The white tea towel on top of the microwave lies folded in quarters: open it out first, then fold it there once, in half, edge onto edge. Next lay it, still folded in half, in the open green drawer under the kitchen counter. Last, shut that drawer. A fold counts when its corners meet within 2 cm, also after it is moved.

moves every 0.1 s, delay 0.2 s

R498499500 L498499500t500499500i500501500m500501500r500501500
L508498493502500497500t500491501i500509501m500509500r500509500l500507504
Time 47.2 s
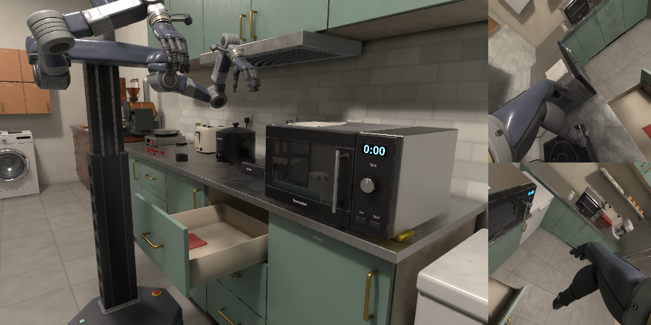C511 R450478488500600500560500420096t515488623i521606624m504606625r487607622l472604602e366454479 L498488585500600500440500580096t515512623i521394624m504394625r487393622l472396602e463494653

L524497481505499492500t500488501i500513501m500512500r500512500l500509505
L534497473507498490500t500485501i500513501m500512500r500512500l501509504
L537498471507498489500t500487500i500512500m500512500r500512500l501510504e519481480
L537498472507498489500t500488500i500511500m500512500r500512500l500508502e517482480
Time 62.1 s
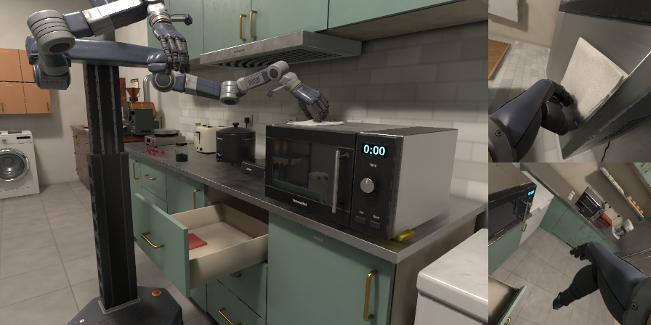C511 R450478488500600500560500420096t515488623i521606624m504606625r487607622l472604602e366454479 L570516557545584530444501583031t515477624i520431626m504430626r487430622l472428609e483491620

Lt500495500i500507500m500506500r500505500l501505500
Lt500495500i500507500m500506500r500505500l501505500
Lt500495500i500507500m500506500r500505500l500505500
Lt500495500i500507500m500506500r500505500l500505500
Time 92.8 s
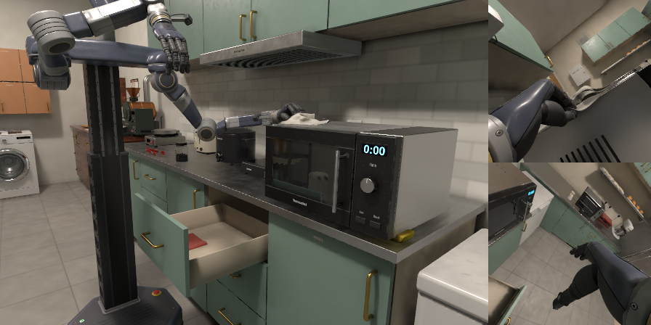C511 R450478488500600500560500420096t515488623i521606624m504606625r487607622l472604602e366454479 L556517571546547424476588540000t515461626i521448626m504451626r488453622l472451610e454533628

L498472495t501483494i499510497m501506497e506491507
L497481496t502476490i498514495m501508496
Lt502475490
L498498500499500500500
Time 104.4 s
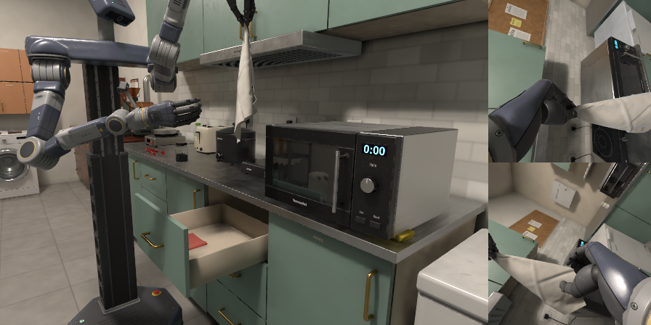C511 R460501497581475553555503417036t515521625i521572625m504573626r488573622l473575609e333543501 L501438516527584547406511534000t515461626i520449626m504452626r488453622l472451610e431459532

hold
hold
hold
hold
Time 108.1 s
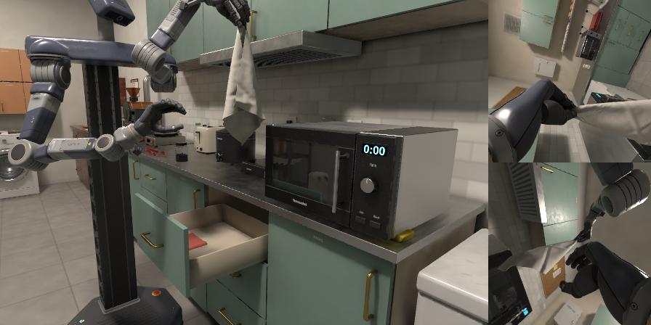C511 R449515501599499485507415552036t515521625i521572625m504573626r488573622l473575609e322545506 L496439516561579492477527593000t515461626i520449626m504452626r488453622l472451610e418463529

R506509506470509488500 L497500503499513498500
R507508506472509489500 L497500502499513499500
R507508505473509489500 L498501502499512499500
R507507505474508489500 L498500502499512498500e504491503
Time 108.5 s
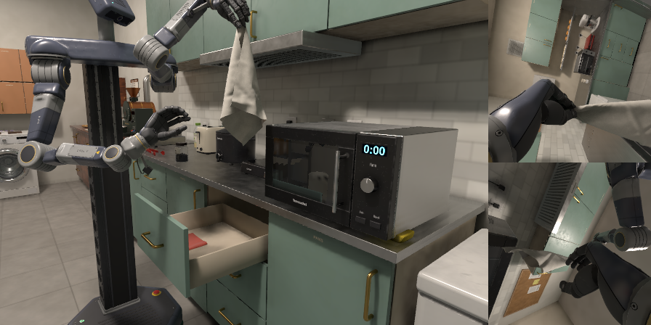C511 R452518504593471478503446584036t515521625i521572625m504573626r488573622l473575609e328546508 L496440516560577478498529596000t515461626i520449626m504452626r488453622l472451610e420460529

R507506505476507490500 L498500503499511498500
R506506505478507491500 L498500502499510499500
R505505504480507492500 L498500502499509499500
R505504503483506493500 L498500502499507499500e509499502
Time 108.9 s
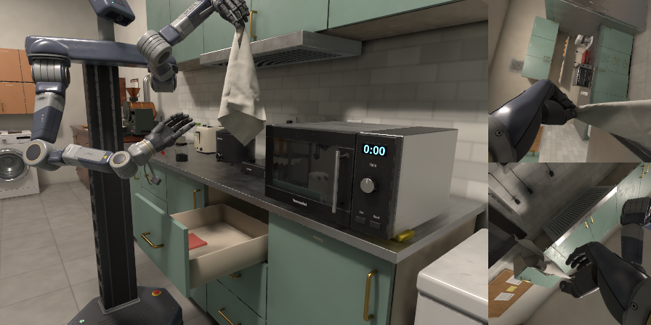C511 R455520506584448483508481598036t515521625i521572625m504573626r488573622l473575609e334545506 L495440516557575467515530594000t515461626i520449626m504452626r488453622l472451610e422456531

R503502502490503496500 L498500502499504499500
hold
hold
hold
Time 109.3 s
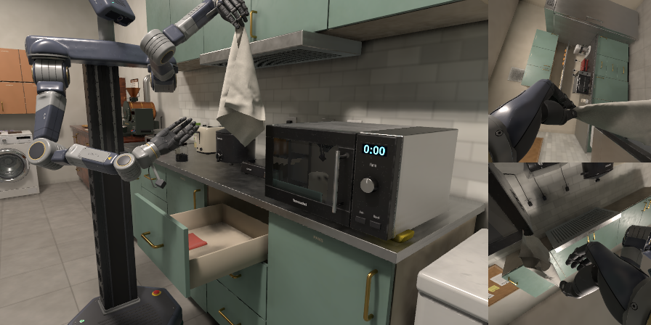C511 R457522507578438489514500599036t515521625i521572625m504573626r488573622l473575609e337544504 L495440516555574460524531592000t515461626i520449626m504452626r488453622l472451610e425455532

hold
hold
hold
hold
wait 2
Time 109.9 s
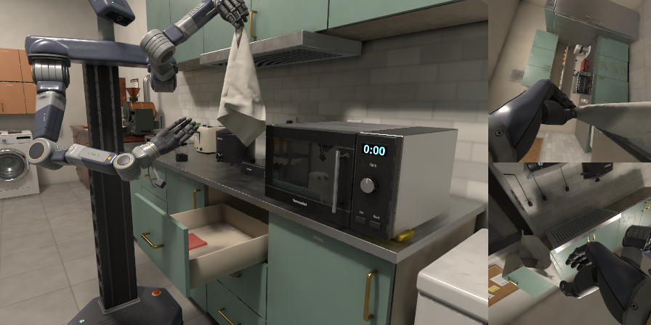C511 R457522507578439489514500599036t515521625i521572625m504573626r488573622l473575609e337544504 L495440516555574461524531592000t515461626i520449626m504452626r488453622l472451610e425455532

hold
hold
hold
hold
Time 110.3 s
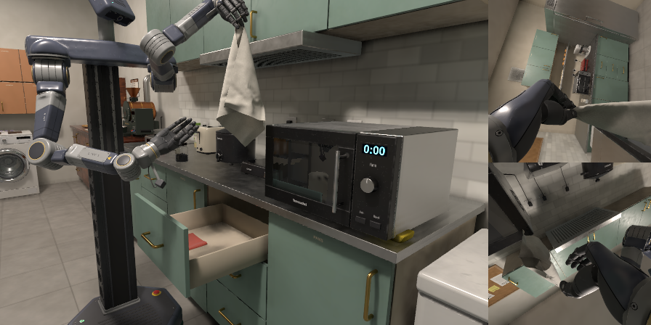C511 R457522507578439489514500599036t515521625i521572625m504573626r488573622l473575609e337544504 L495440516555574461524531592000t515461626i520449626m504452626r488453622l472451610e425455532

hold
hold
hold
hold
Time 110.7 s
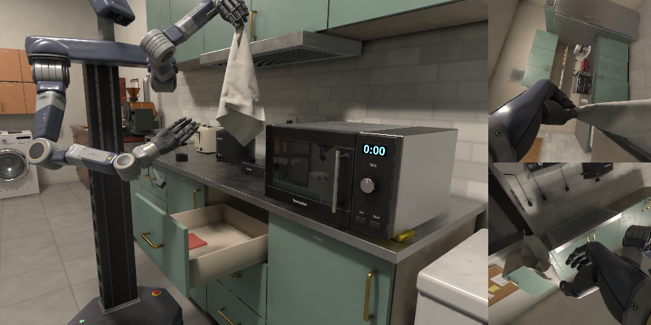C511 R457522507578439489514500599036t515521625i521572625m504573626r488573622l473575609e337544504 L495440516555574461524531592000t515461626i520449626m504452626r488453622l472451610e425455532

hold
hold
hold
hold
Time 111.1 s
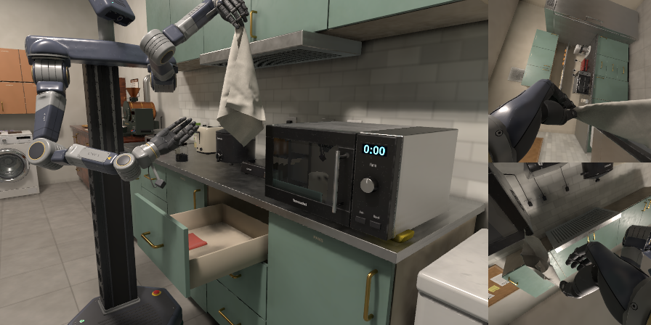C511 R457522507578439489514500599036t515521625i521572625m504573626r488573622l473575609e337544504 L495440516555574461524531592000t515461626i520449626m504452626r488453622l472451610e425455532

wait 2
R505490494500499501500
R512481488
R516478486500498501500
R516478486500498501500
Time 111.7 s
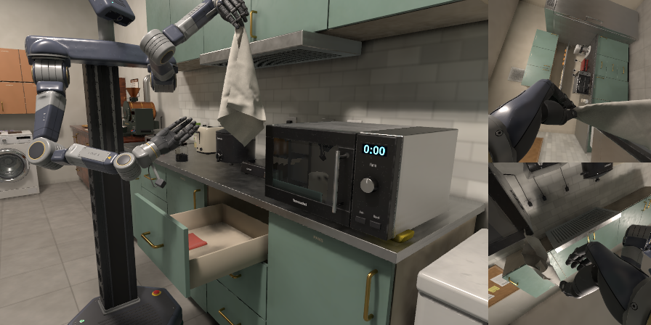C511 R459519505579439490513500599036t515521625i521572625m504573626r488573622l473575609e340541501 L495440516555574461524531592000t515461626i520449626m504452626r488453622l472451610e425455532

R515478486500498501500
R514479486500498501500
R515479489500499501500
R515481493500499501500
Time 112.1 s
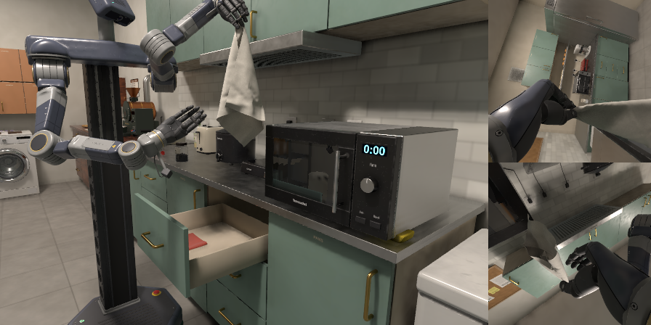C511 R466511499580440492510500599036t515521625i521572625m504573626r488573622l473575609e346536495 L495440516555574461524531592000t515461626i520449626m504452626r488453622l472451610e425455532

R515488501 L499499501
R514493507
R514495510
R514495510
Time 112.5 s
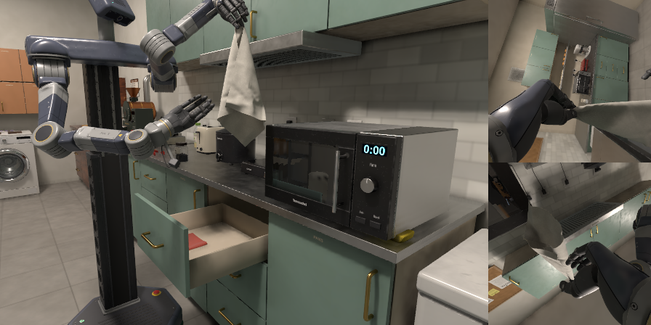C511 R473503496581441493508500600036t515521625i521572625m504573626r488573622l473575609e353530491 L495440516555574461524531592000t515461626i520449626m504452626r488453622l472451610e425455532

R513496508
R512497505
R511498504
R511498503
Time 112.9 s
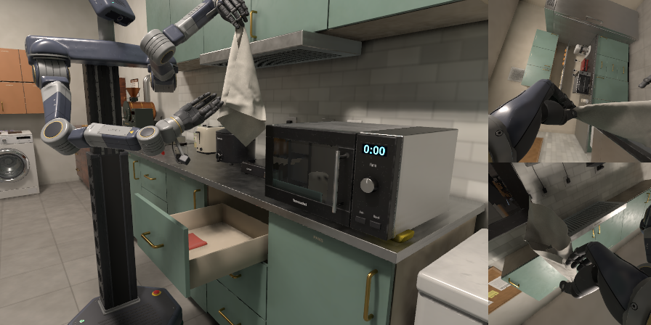C511 R480502500581441493508500600036t515521625i521572625m504573626r488573622l473575609e359527493 L495440516555574461524531592000t515461626i520449626m504452626r488453622l472451610e425455532

R511498502
R511498500
R510498498
R509498498
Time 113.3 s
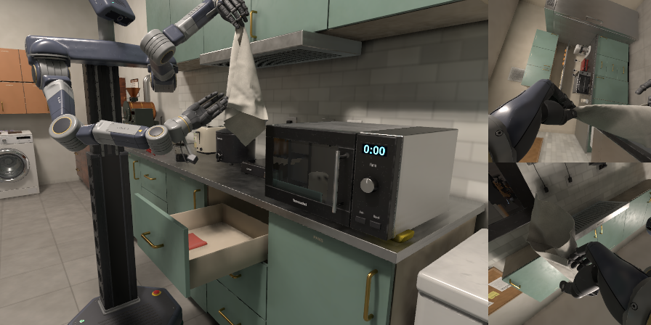C511 R485501501581441493508500600036t515521625i521572625m504573626r488573622l473575609e365524494 L495440516555574461524531592000t515461626i520449626m504452626r488453622l472451610e425455532

R505499499
hold
hold
hold
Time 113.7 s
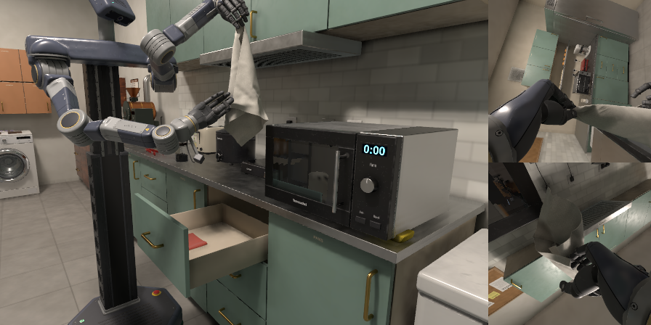C511 R490501500581441493508500600036t515521625i521572625m504573626r488573622l473575609e370521495 L495440516555574461524531592000t515461626i520449626m504452626r488453622l472451610e425455532

hold
hold
R497499500
hold
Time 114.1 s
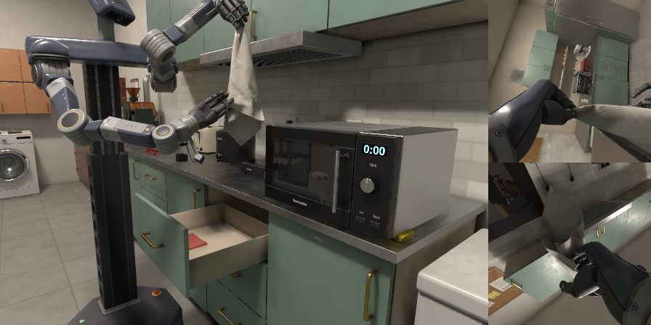C511 R490501500581441493509500600036t515521625i521572625m504573626r488573622l473575609e370521495 L495440516555574461524531592000t515461626i520449626m504452626r488453622l472451610e425455532

hold
hold
hold
hold
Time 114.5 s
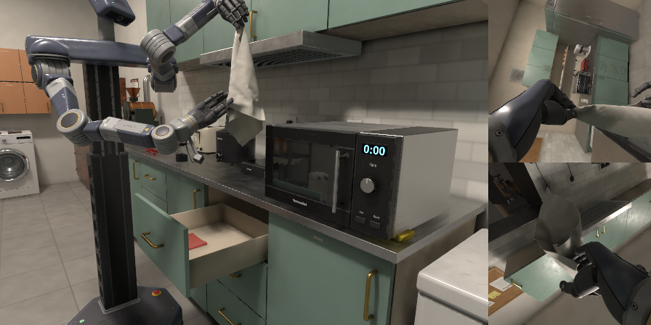C511 R489501500581441493509500600036t515521625i521572625m504573626r488573622l473575609e370521495 L495440516555574461524531592000t515461626i520449626m504452626r488453622l472451610e425455532

hold
R500499500t500503500i500498500m500498500r500498500l500498500
R501499499t500507500i500495500m500494500r500495500l500495500
R501499499i500495500r500495500l500495500
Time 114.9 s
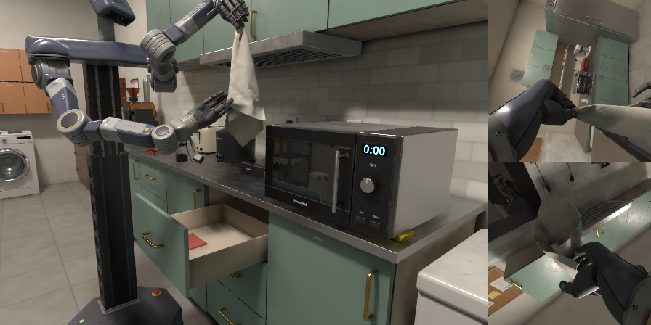C511 R489501500581441493509500600036t515522625i521572625m504573626r488573622l473575609e370521495 L495440516555574461524531592000t515461626i520449626m504452626r488453622l472451610e425455532

R500500499t500506500i500495500m500494500r500495500l500495500
R500500499t500505500i500495500m500494500r500495500l500495500
R500499499t500505500i500495500m500494500r500495500l500495500
Rt500505500i500494500m500494500r500495500l500495500
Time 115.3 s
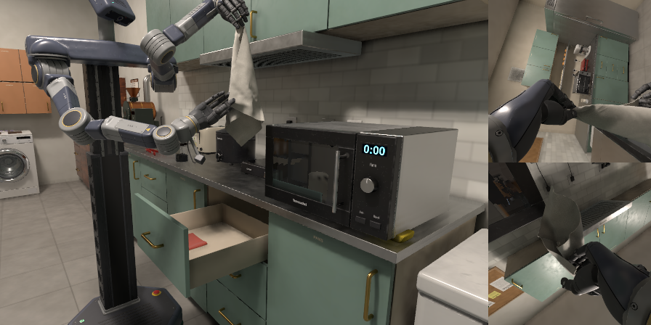C511 R491501499581441493509500600022t515529625i521566626m504565626r488567622l472569609e371520495 L495440516555574461524531592000t515461626i520449626m504452626r488453622l472451610e425455532

R499499501t500505500i500494500m500494500r500495500l500495500
R499499501t500505500i500494500m500494500r500495500l500495500
Rt500505500i500494500m500494500r500494500l500495500
Rt500505500i500494500m500494500r500494500l500495500
